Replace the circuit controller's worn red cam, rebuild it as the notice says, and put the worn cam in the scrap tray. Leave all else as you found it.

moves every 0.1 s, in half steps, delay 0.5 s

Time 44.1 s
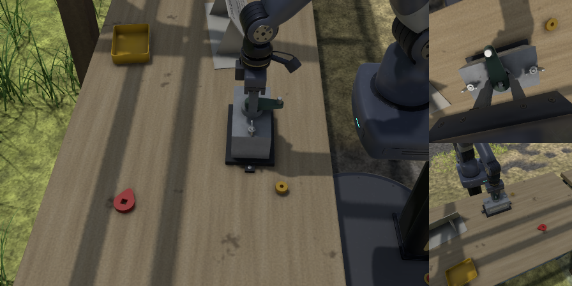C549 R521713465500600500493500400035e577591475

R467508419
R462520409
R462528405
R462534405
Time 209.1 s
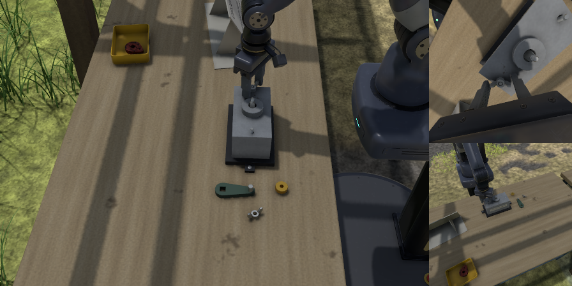C549 R522718483500600500470500404047e574592482

R502498502502384500500
R502500500502382500500
R502500500500382500500
R502500500500382500500
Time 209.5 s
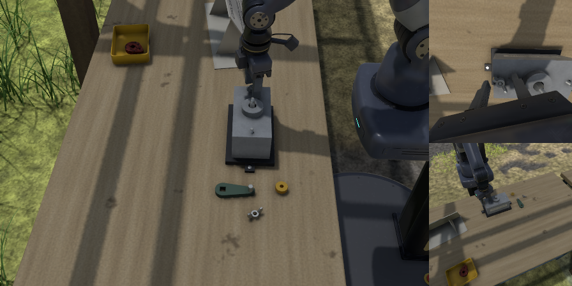C549 R522718483500600500547500412047e574592482

R502498502502382500500
R500498502502384500500
R500500502500380500500
R502500502500384500500
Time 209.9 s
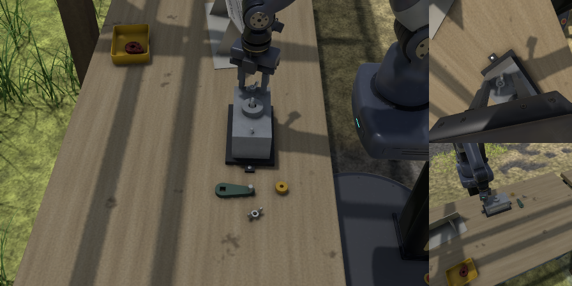C549 R522718483500600500598500481047e574592482

R502498500502404500500
R500498500502430500460
R500500500500462500460
R502500502500488500460
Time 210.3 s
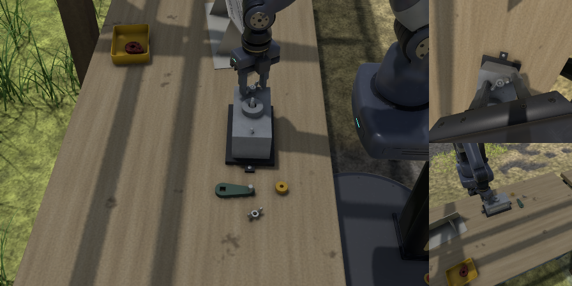C549 R522718483500600500577500564047e574592482

R502500502500500500463
hold
hold
R502498502500500500500
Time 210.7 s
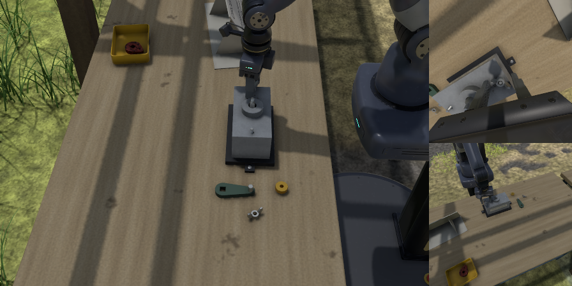C549 R522718483500600500521500598037e574592482

hold
R502498500500504500500
R502498500500528500500
R502498500500558500500
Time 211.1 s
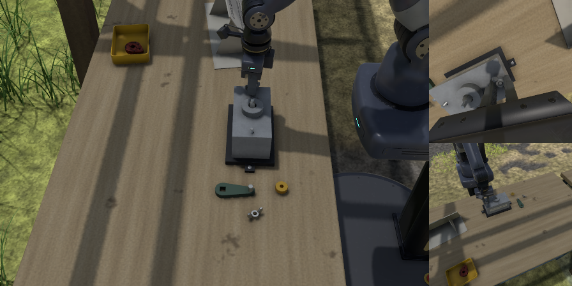C549 R522718483500600500521500598017e574592482

R502498502498588500500
R502498502498608500500
R502498502498616500500
R502498502500618500500
R502498502500620500500
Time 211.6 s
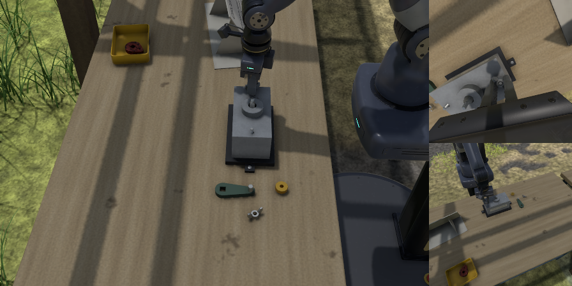C549 R522718483500600500542500591016e574592482

R502498502500620500500
R502498502498616502500
R502498502498620502500
R502498502500618500500
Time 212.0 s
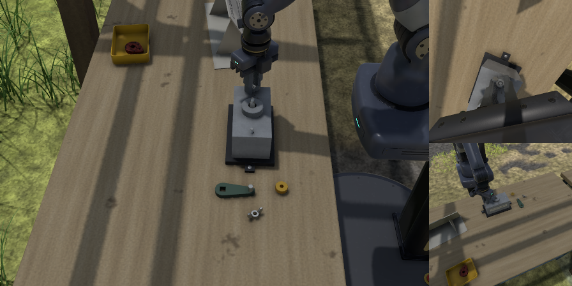C549 R522718483500600500596500529016e574592482

R504498502500616500500
R504498502498618500500
R504498502498618500500
R504500502500618500500
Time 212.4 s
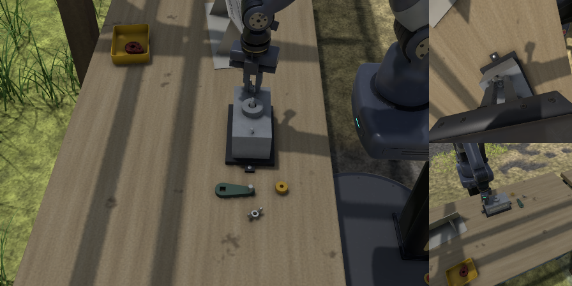C549 R522718483500600500582500443016e574592482

R504500502500618500500
R504500500498620500500
R504500500498620500500
R504500500498620500500
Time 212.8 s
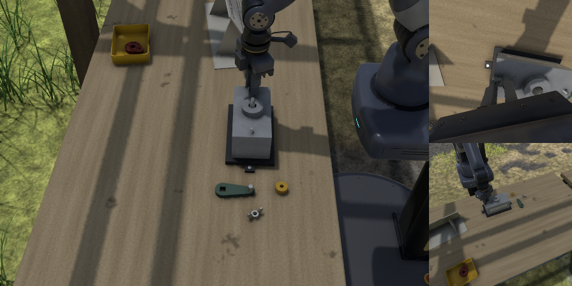C549 R522718483500600500507500400016e574592482

R502500500498620500500
R502500500498618500500
R502500500498618500500
R502500500498620502500
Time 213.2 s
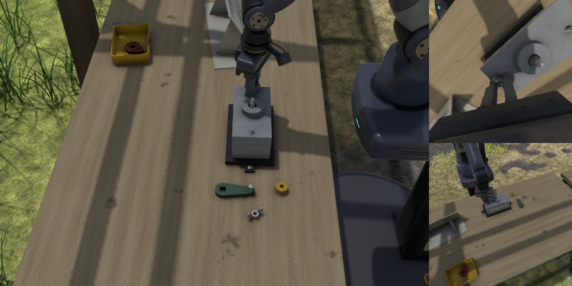C549 R522718483500600500435500424016e574593482

R502500500500618502500
R502500500500620500500
R502500500498614500500
R502500500498600500500
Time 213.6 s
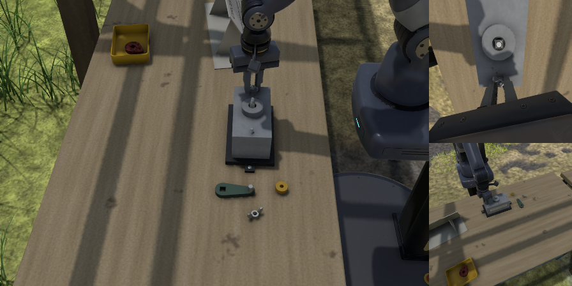C549 R522718483500600500401500514016e573593482

R502500500500574500500
R502500500500542500500
hold
hold
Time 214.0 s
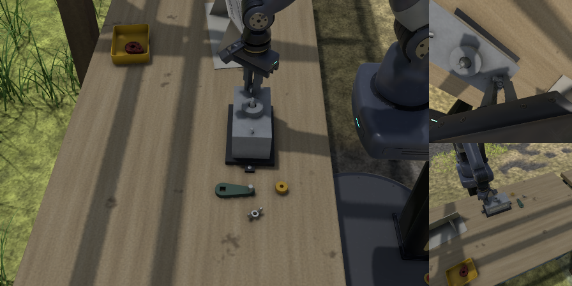C549 R522718483500600500449500586016e573593482

R502500500500478500531
R502500500500450500500
R502500500500420500500
R502500502500398500500
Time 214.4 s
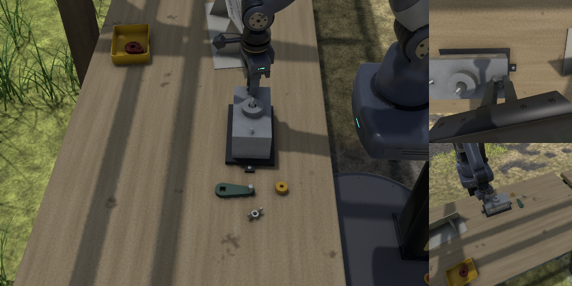C549 R522718483500600500481500598016e573593482

R502500502500390500500
R502500502500388500500
R502500502502388500500
R500500502502390502500
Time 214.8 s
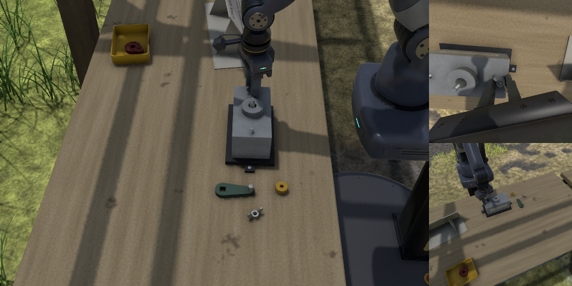C549 R522718482500600500457500590033e573593482

R500500502500388500500
R500500502500386500500
R500500502500390500500
R502500502502388500500
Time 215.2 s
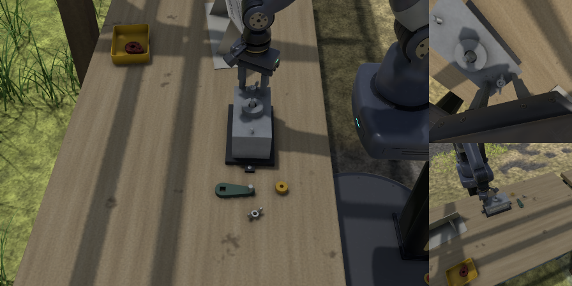C549 R522718483500600500402500520047e574593482

R500500502502390500500
R500500500500390500500
R502500500500390500500
R504500502500392500500
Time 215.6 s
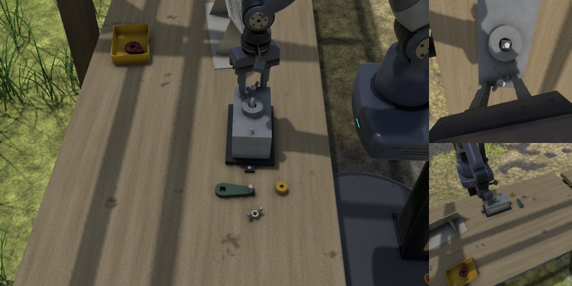C549 R522718483500600500414500448047e574593482

R502500502502412500500
R502500502502436500460
R502500500500464500460
R502500502500490500460
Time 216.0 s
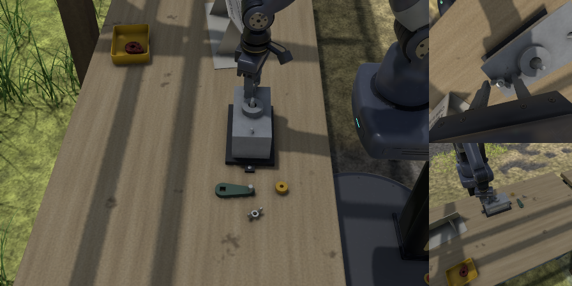C549 R522718483500600500481500402047e574593482

R500500502500500500465
hold
hold
R502500500500504500500
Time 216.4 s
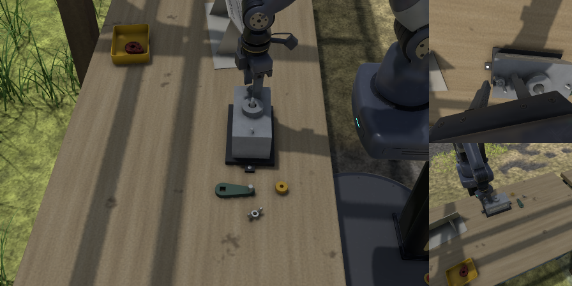C549 R522718482500600500539500408039e574593482

R502500500500526500500
R502500500500550500500
R502500500500558500500
R502500500500558500500
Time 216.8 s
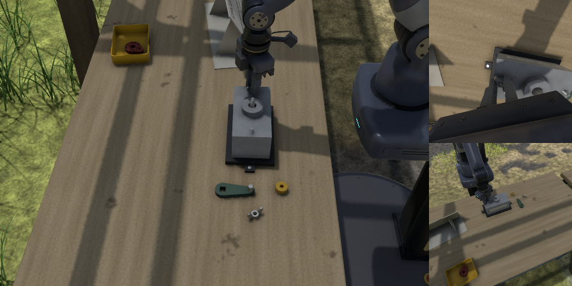C549 R522718483500600500540500409016e574593482

R500500500500552502500
R500500500500546502500
R500500500500542500500
R500500502500540500500
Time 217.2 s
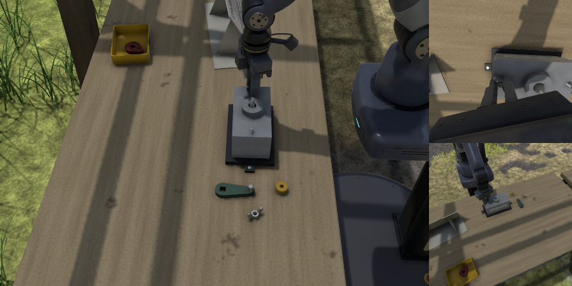C549 R522718483500600500516500401016e574593482

R500500502500540502500
R500500502500540502500
R500500502500540500500
R500500502500540500500
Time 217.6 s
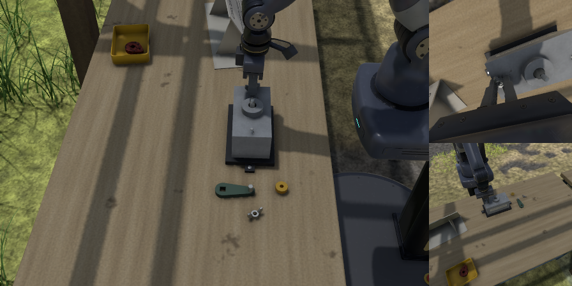C549 R522718483500600500479500402016e573593482

R500500502500540500500
R502500502500542502500
R502500502500542502500
R502500502500538500500
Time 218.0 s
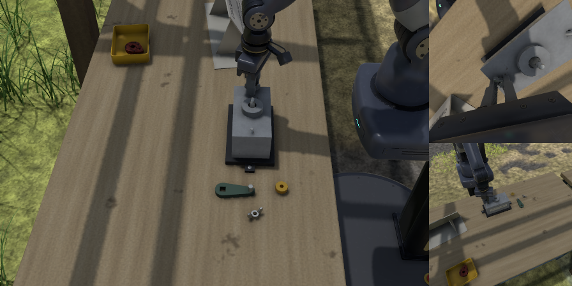C549 R522718482500600500450500413016e573593482

R502500502500530500500
R502500502500520500500
R502500502500516500500
R502500502500516500500
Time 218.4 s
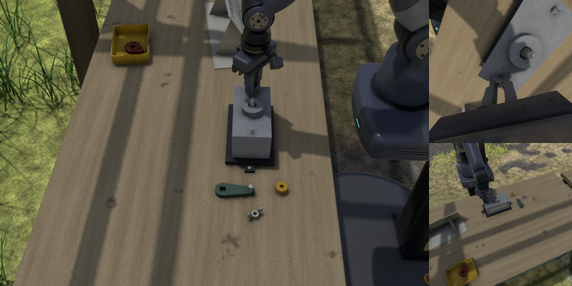C549 R522718482500600500426500432016e574593482

R502500502500496500500
hold
hold
hold
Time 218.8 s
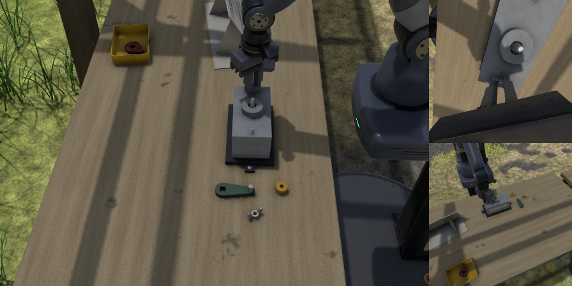C549 R522718483500600500414500448016e574593482

hold
R502500502500500500520
hold
hold
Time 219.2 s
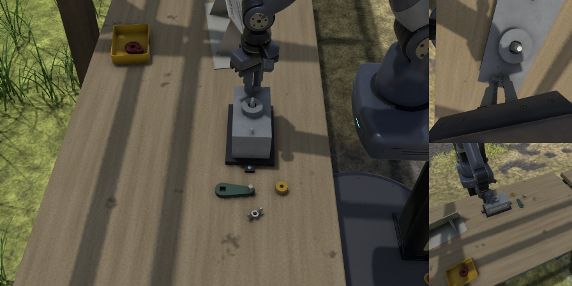C549 R522718483500600500415500447016e574593482

hold
hold
hold
R500494500
R500476500
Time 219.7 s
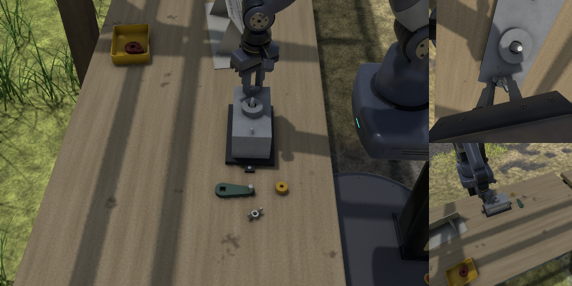C549 R522718483500600500415500447036e574593482

R502454498500498500500
R501438490500494500500
R499436472500484500500
R500454440500466500500
R500482409500450500500
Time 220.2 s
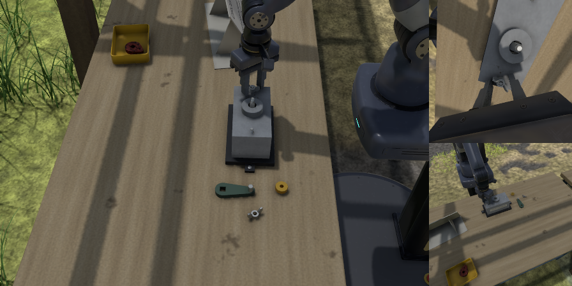C549 R522715482500600500415500447036e575592482

R499508392500440500500
R496526386500436500500
R498534384500434500500
R498536382498434500500
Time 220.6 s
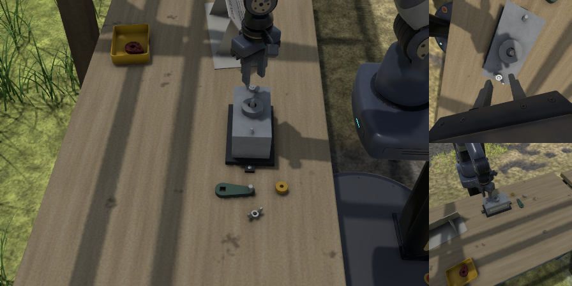C549 R522704473500600500427500432036e584588480

R498536382498434498500
R498538382500434498500
R499540379498434500500
R500542383498436500500
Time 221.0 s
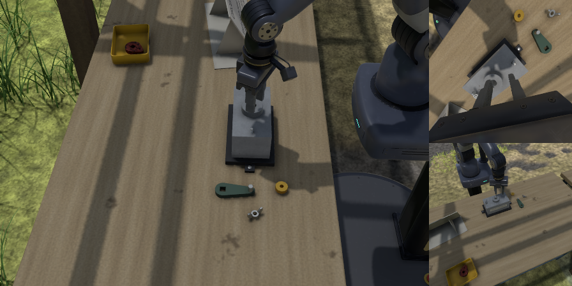C549 R521709447500600501467501405036e579591470

R499550392498438500500
R498556408498448500500
R498552442498466500500
R499538476498484500500
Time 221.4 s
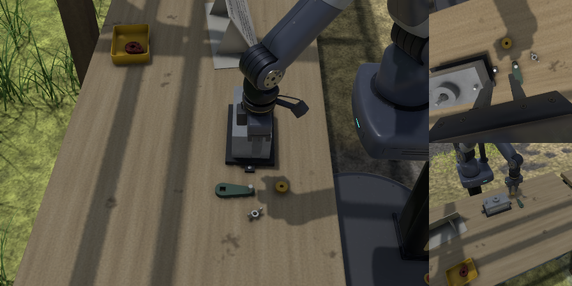C549 R521716425500600501510501401036e572598455

R499518494
R502504500
hold
hold
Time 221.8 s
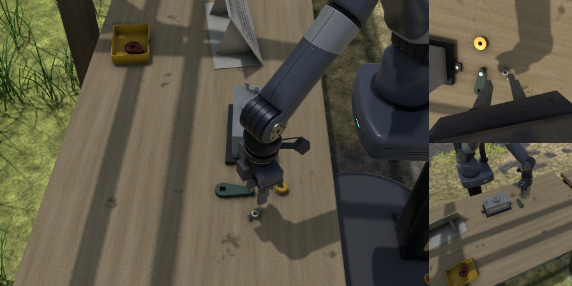C549 R520729405500600501548500412036e566608442

R500512502
R500528502
R500538502
R500540502
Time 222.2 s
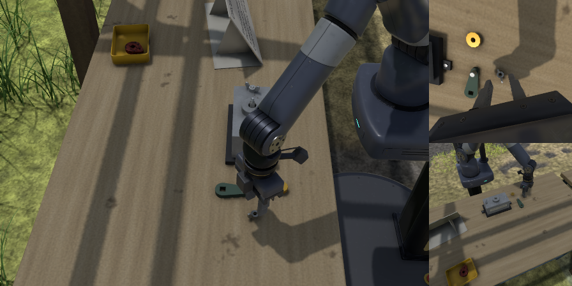C549 R520730404500600500549500413036e565610441

R500530502500500502500
R502520502
R502508502
hold
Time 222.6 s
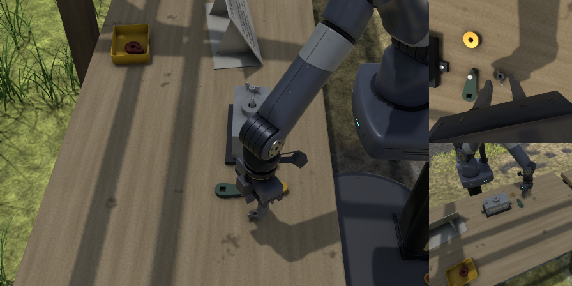C549 R520737404500600500548500412036e563613439

hold
R502498502500500500464
hold
hold
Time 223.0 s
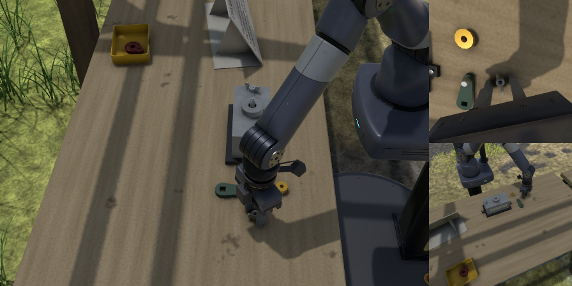C549 R520741404500600500548500412036e561615437

hold
R500498502
hold
hold
hold
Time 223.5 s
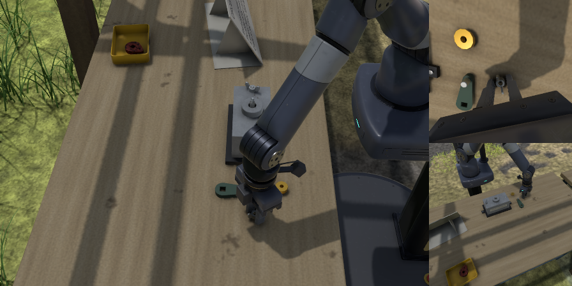C549 R520741404500600500548500412018e561615437

R502482502
R503464506500492500500
R502454520500468500500
R500452536500440500500
R499456546500420500500
R501464552502406500500
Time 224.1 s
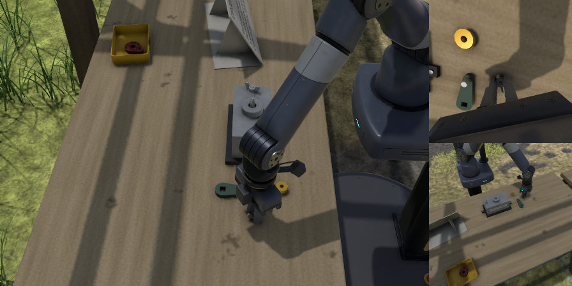C549 R520740404500600500548500412017e562615438

R500468556502398500500
R500470556502394500500
R500470558502394500500
R500470558502394500500
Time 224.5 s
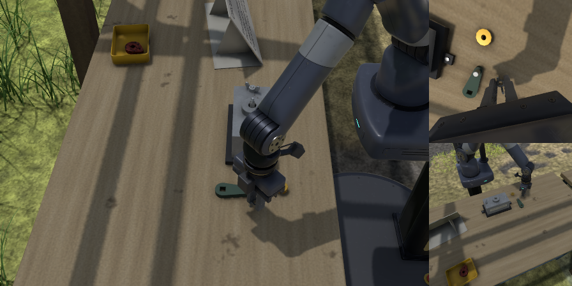C549 R520731409500600500573500432017e565607444

R500470556502396500500
R500470558500394500500
R502472558500396500500
R500470558502396502500
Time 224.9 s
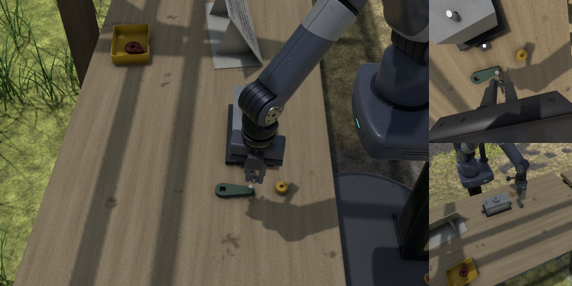C549 R520724421500600500600500502017e568601453

R500472556502398502500
R500472552502402500500
R502480540502426500500
R501486526500452500500
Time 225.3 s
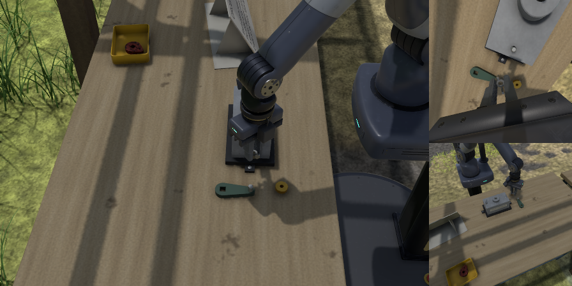C549 R520717435500600499561500579017e572596461

R501492514500476500500
hold
hold
R500500500500500500500
